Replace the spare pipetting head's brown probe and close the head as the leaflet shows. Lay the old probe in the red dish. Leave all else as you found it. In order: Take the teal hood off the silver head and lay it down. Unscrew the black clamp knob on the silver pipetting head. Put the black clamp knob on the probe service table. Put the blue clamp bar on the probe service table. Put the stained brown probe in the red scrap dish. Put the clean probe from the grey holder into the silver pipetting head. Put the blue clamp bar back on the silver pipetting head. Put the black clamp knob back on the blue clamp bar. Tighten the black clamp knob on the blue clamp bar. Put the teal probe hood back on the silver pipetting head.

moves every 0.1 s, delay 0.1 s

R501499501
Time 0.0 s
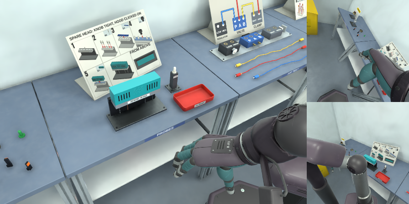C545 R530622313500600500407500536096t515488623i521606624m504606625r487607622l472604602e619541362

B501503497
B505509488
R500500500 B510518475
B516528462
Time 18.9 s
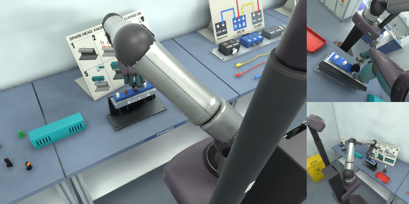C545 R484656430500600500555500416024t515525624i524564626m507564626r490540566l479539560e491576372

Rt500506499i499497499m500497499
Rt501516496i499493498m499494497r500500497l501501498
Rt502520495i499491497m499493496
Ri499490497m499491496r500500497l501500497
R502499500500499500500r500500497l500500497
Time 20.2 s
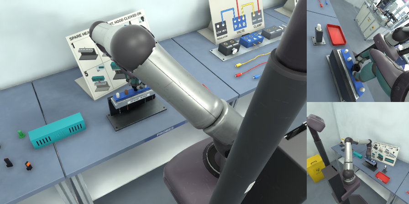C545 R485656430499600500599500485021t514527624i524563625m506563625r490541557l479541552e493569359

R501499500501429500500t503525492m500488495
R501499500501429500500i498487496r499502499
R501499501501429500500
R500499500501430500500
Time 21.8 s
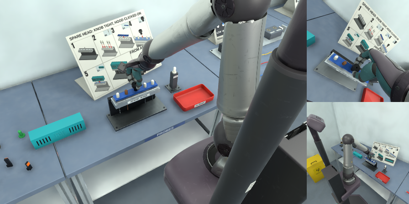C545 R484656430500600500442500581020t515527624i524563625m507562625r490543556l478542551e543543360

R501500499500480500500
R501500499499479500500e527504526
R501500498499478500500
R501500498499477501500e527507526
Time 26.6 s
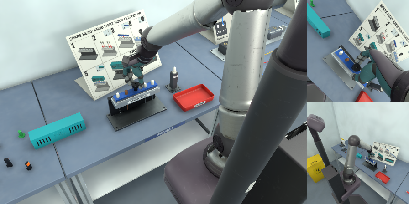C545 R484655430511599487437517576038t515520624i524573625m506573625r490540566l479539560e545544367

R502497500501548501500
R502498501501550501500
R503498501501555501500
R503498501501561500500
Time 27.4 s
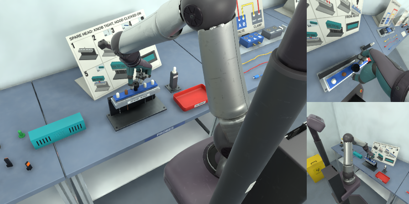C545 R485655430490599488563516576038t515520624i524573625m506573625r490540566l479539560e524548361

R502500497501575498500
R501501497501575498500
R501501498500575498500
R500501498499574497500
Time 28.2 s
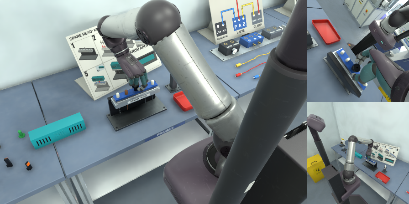C545 R485656430494600507570509430038t515520624i524573625m506573625r490540566l479539560e505564375

R501500499499523500500
Re494506500
R501499500
hold
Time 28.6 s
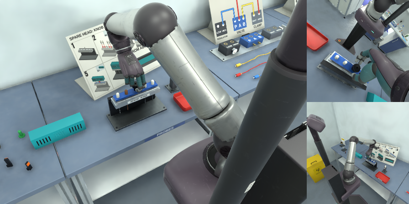C545 R484656430495600507555508417038t515520624i524573625m506573625r490540566l479539560e503566375

hold
hold
Rt500505500i499495500m500495500
hold
Ri500495500m500495500
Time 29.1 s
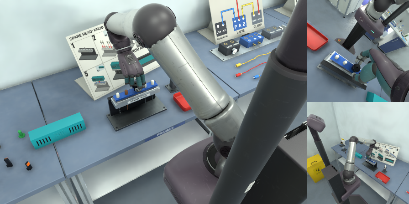C545 R484656430495600507555509417031t515523624i524570625m506570625r490540566l479539560e503566375

Rt500504500i500495500m500495500
Ri500495500m500495500
Rt500504500i500495500m500495500
Rt500499500i500499500m500499500
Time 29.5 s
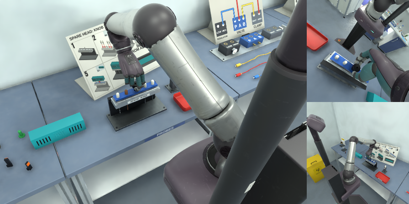C545 R485656430495600507555508417025t515526624i524565626m506566626r490540566l479539560e503566375

Rt500506499i500497499m500497499l500500499
Rt501512497i499495498m500495497r500500497l500500497
Rt501516496i499492498m499492497l501500497
R501500500500496500500r500500497
R501499500500489500500i499492498m499491497r500500497l501501497
R501499500500475500500m500491497
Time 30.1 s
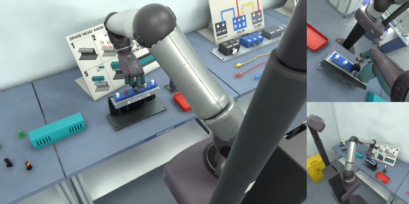C545 R485656430495600507557508418021t515528624i524564625m506565625r490540563l479539557e503566375

R501499500500458501500r500500497
R502499500501444500500t500514496r500501497l500500498
R501499500501434500500
R501499500501429500500m500492497r500501497l500500498
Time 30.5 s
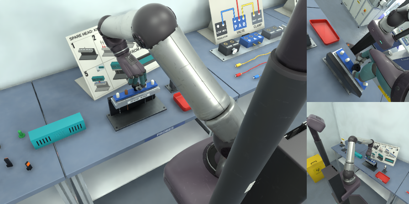C545 R485656430492600504589509455021t516528624i524564625m506565625r490540559l479540554e504562369

R501499501500426500500
R501499501500425499500
R501499500501425499500r500501499l500501499
R501499500501426500500
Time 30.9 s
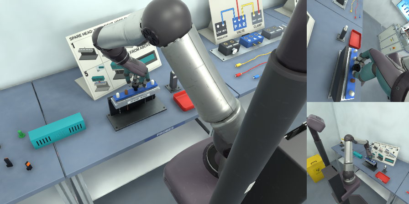C545 R484656430492600496591509539021t516528624i524563625m506565625r490541557l479540552e513553360

R500499500501427500500
R500499500501428500500t500515496r500501499l500501499
R500499499501430500500
R501499499501436500500
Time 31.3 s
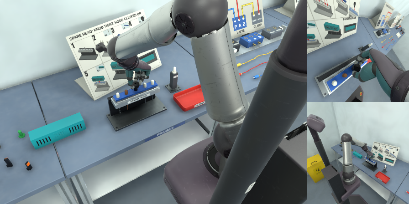C545 R484656430498600491529509595021t516528624i524563625m506564625r490542556l478541551e529546356

R501499499501447501500
R501499499500457501500
R502500499500462501500
R502500499500465500500
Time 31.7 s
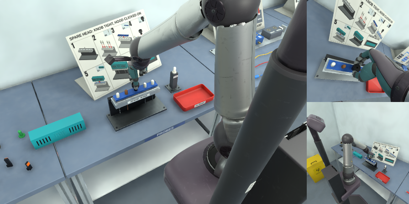C545 R484656430503600492467509594021t516528624i524563625m506565625r490542556l478542551e539543360

R502500499500466500500
R502500500500467500500
R502500500500468501500e525503525
R502500500499468501500
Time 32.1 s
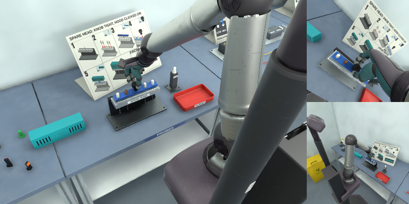C545 R484656430507600494432509573021t516528624i524563625m506565625r490542556l478542551e548544367

R501500499499463501500
R501500499499455501500
R501499499499447501500
R501499499499439501500
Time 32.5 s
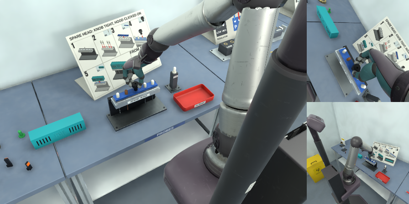C545 R484656430509600498407509534021t516528624i524564625m506565625r490542556l478542551e558547380

R501499499498432501500t498515496r499501500
R502499499498428501500
R502499499498427501500
R502499500499427500500
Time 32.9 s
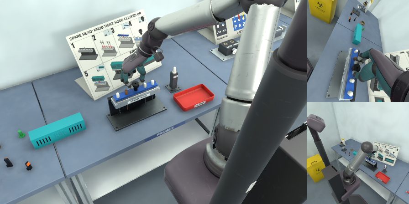C545 R484656430508600505410509457021t516528624i524563625m506565625r490543556l478542551e565560399

R502499500499427500500
R502500500499426499500
R502500500499426499500
R502500500500426499500
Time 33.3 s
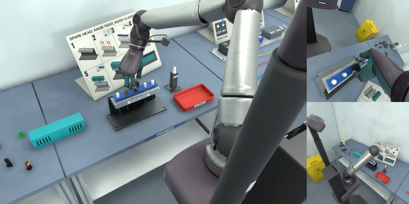C545 R485655430501600509476509403021t516528624i524564625m506565625r490543556l478542551e557572413

R502499500500427499500
R501499500500429498500
R501499500500434498500
R501499500500446498500
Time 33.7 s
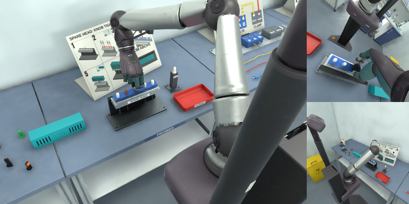C545 R485655430493599508557510419021t515528624i524564625m506565625r490543556l478542551e546577415

R501499500500461498500
R501499499500478499500
hold
hold
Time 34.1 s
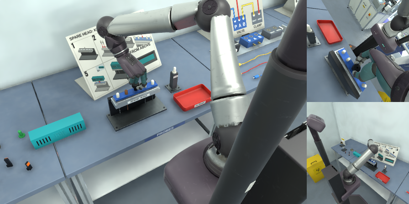C545 R485655430492600504587509451021t515528624i524564625m506565625r490543556l478542551e544577415

hold
hold
R501500499500508500500t499507498i499496499m500496499
R501499499500519500500t500501500i500500501m500499500
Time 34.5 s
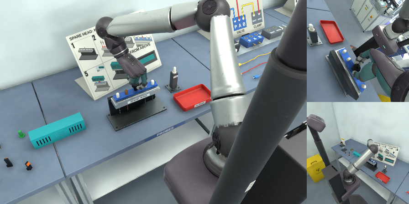C545 R485655430492600504586509450021t515528624i524564625m506565625r490543556l478542551e543577415

R501499499501536501500t500498500i500502500m500502500
R500499498502551502500t500496500i500504500m500504500
R500499498502563502500t501493499i500509499m500508499r500499502l500499501
R500498499502570502500t500494500i499509499r501497503l501498505
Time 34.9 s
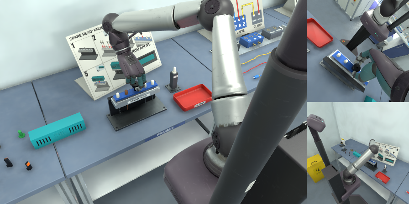C545 R484655430494599510549512414031t515524624i524569625m506570625r490543556l478542551e548575414

R500498499502572501500i499506500m500504500r500498506l500499504
R500498499502573500500i500501500r500499504l501498504
R500498499502573500500m500499500l501499504
R500498500502574500500i500499500m500499500r500500502l501499504
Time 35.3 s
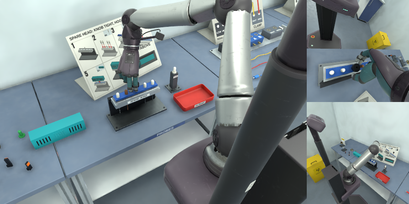C545 R484655430506599514467515407039t515520624i524574625m506574625r490540562l479539556e558567408

R500498501501574500500r500500502
R500499501501574500500r500500502
R501499501500574501500r500500502l500500501
R501500501501573501500r500500502
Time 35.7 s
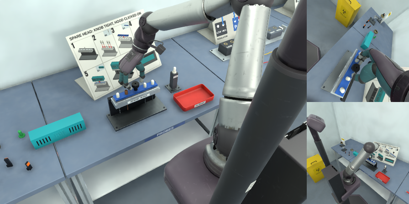C545 R484655430516599505407516467039t515520624i524574625m506573625r490540564l479539559e561555394

R502500501501570501500r500500502
R502499501501567501500
R502499501501561501500
R502498501501554501500
